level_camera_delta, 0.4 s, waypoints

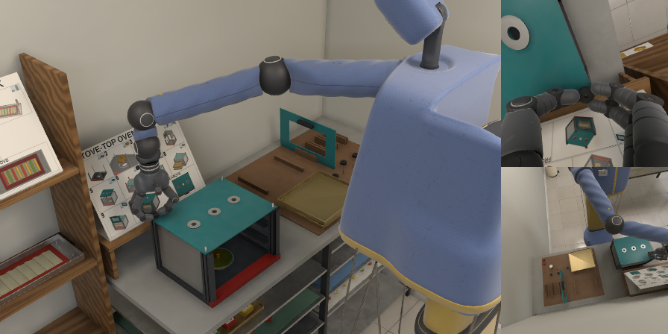R -332 1216 1632, -1 100 0, -93 -1 -36, 15, tips 0 -19 158, 15 19 160, -15 18 160. Base. Camera 1440, -1 54 84, 100 2 0

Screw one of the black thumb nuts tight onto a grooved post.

R501498496500589500485t500515491i500485492m500485491 B500500500
